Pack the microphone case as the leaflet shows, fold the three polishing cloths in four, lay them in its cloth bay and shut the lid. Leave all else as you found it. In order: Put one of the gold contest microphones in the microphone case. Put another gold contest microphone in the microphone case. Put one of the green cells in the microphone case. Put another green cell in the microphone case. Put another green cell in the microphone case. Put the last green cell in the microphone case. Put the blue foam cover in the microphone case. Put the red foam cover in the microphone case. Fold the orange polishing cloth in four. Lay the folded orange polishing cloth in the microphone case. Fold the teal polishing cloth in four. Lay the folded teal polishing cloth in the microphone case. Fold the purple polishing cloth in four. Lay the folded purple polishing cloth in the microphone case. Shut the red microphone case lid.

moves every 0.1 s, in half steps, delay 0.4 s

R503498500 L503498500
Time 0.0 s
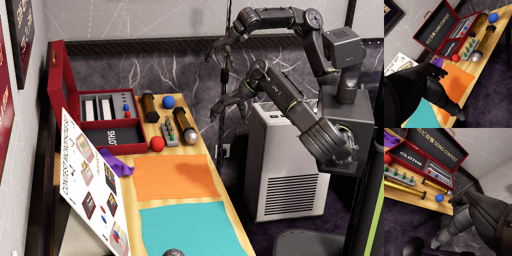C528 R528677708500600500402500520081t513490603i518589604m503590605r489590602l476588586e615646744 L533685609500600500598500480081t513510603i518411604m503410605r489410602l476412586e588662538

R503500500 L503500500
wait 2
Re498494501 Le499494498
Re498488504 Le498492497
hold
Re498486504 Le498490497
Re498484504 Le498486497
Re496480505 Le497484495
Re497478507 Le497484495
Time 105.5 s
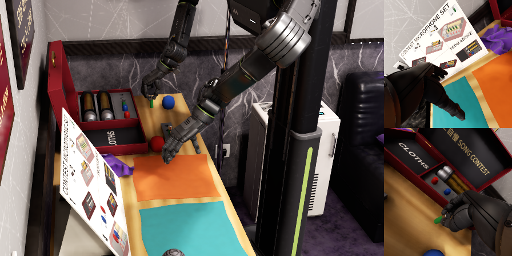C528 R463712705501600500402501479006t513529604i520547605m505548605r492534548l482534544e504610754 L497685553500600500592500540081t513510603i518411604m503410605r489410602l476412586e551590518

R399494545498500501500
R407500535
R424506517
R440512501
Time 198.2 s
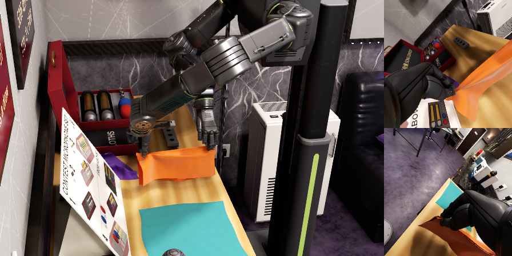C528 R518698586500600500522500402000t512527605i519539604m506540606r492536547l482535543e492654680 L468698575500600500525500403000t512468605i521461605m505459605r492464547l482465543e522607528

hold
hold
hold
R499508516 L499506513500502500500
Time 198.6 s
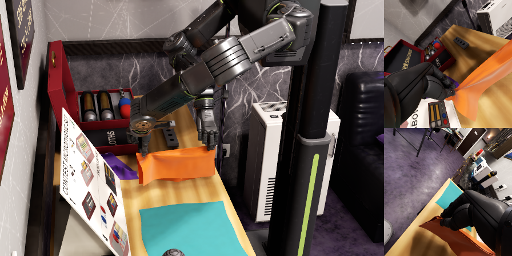C528 R518698586500600500522500402000t512527605i519539604m506540606r492536547l482535543e492654680 L468698575500600500525500403000t512468605i521461605m505459605r492464547l482465543e522607528

R496518530 L496516525500504500500
R493526539 L496524535500506500500
R493528542 L495528538
R493530539 L494530536
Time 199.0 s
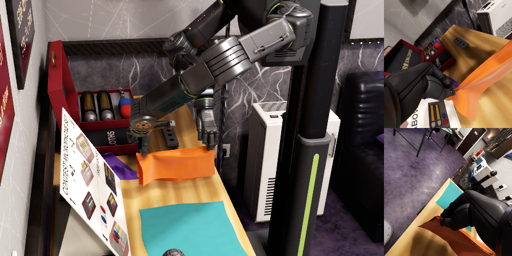C528 R518698586500600500522500402000t512527605i519539604m506540606r492536547l482535543e492654680 L468698575500600500525500403000t512468605i521461605m505459605r492464547l482465543e522607528

R495532538 L494532536
R496534535 L494532536
R494536536 L494532536
R494536536e500500532 L494532536
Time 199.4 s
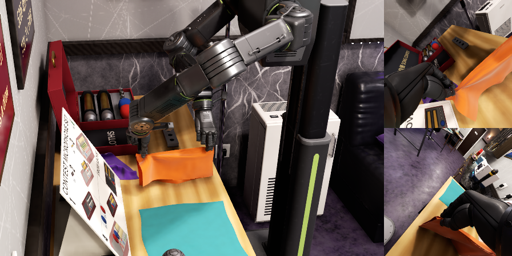C528 R517702591500600500522500402000t512527605i519539604m506540606r492536547l482535543e492655686 L467702580501600500522500403000t512468605i521461605m505459605r492464547l482465543e519610531

R492534537 L494534536
R492534537 L493534535
R494534536 L493534535
R493534535 L493534535
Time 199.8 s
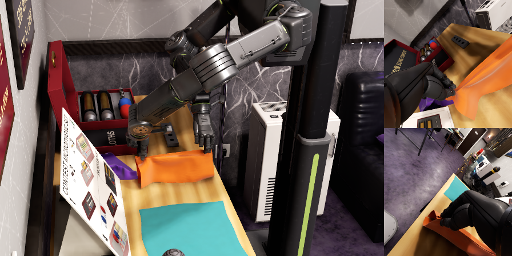C528 R516708597500600500522500402000t512527605i519539604m506540606r492536547l482535543e493656692 L466708586501600500522500403000t512468605i521461605m505459605r492464547l482465543e515614536

R494534533 L494534536500502503500
R494534536 L494534536
R494534536 L493532535
R494530533 L493528532
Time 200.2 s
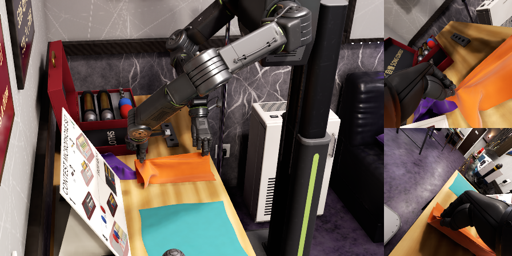C528 R514714604500600500522500402000t512527605i519539604m506540606r492536547l482535543e494656697 L464714592501600500522500403000t512468605i521461605m505459605r492464547l482465543e512619541

R495526528 L496524530
R496522525 L497520527
R497520524 L497518524
R498514518 L497512517
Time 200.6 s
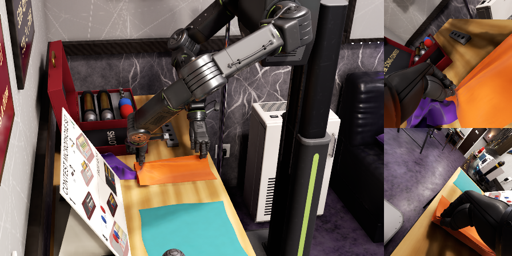C528 R513720610500600500522500402000t512527605i519539604m506540606r492536547l482535543e495657703 L463720598500600500521500402000t512468605i521461605m505459605r492464547l482465543e510625546

hold
hold
hold
hold
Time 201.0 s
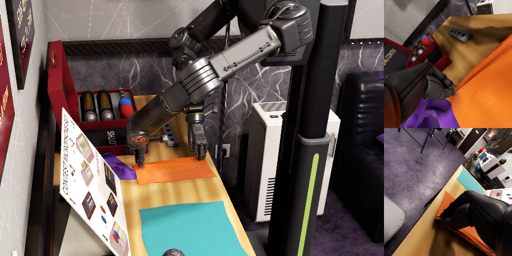C528 R512725614500600500522500402000t512527605i519539604m506540606r492536547l482535543e496657706 L462724603500600500521500402000t512468605i521461605m505459605r492464547l482465543e508629551

hold
R502498499
L502500499
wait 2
R503500500
hold
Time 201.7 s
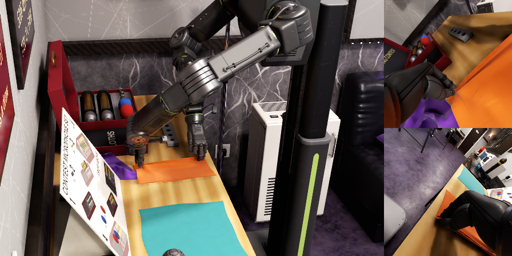C528 R512726615500600500522500402000t512527605i519539604m506540606r492536547l482535543e496657707 L462725604500600500521500402000t512468605i521461605m505459605r492464547l482465543e508629552

hold
R502498503t504531486i496489494m497487491 L502498503t504472486i495511494m499511493
Rt502517493i500502500m499499496r500500501l500500502 L501498504t502486494i499498500m500501497r500501502l500500501
R502498506t501500498i501513501m500514500r500499505l501497504 L500496507t501504499i500487501m500488500r500501506l500501504
R500498507t501493499i501517501m500515500r500498508l501498506 L499496508t500511500i500488500m500485500r500502507l501502506
R500498510t500490500i500517500m499517500 L500496510t500515501i499485500m500485501
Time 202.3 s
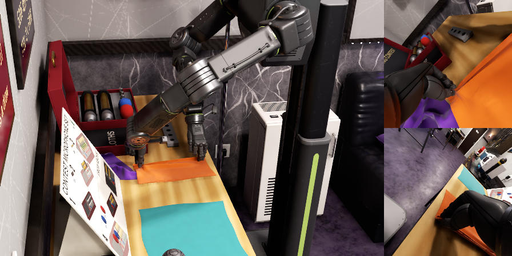C528 R512726615500600500522500402000t512527605i519539604m506540606r492536547l482535543e496657707 L462725604500600500521500402000t512468605i521461605m505459605r492464547l482465543e508630552

R498496511t500492501i499509500m499509500l500500503 L500498510t500510501i499491500m500492501r500500503l500501503
R499494516t500497501m500503500 L499494516t500504500m500498500
R497492520i500499500 L497490520l500500501
R497490524 L497488524
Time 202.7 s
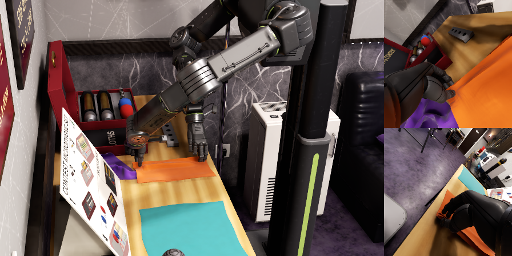C528 R512725616500600500522500402014t513526604i521553606m506552606r492534553l482533548e496657707 L461725605500600500521500402013t513473604i521449605m505446605r492466553l482467548e508629552

R496488525t500499500i500501500m500501500 L497486524500498500500t500501500i500499500m500499500
R495480521500504500500 L500478514500496500500
R495470513500508500500t500498500i500502500m500502500 L504470502500492500500t500502500i500498500m500498500
R494464509500510500500t500498500i500502500m500502500 L510464493500490500500t500502500m500498500
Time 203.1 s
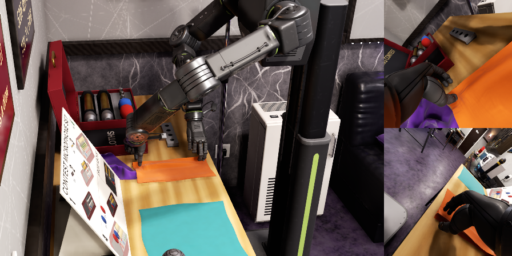C528 R511724619500600500522500402025t513520605i520558605m506558605r492534555l482533550e496656710 L461724607500600500521500402025t513479604i520442606m505442605r492466555l482468550e507629554

R495464506500510500500 L511464492502490499500
R496474505500508500500 L508474494502492499500
R500486503
hold
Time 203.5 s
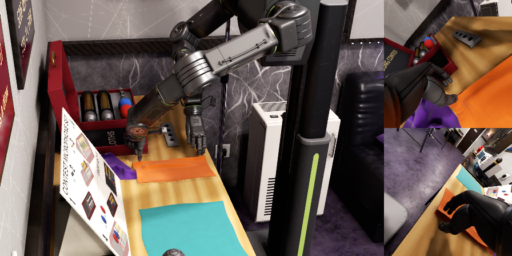C528 R510721622500600500519500402028t513519605i520559605m506559605r492534555l482533550e496654714 L461721609500600500524500403028t513481604i520440606m505440605r492466555l482467550e505625554

hold
hold
R494496499499514498500t500499500i500501500m500501500 L512494486500488497500t500501500i500499500m500499500
R488492497499526496500t500498500i500502500m500502500 L522488472502474496500t500502500i500498500m500498500
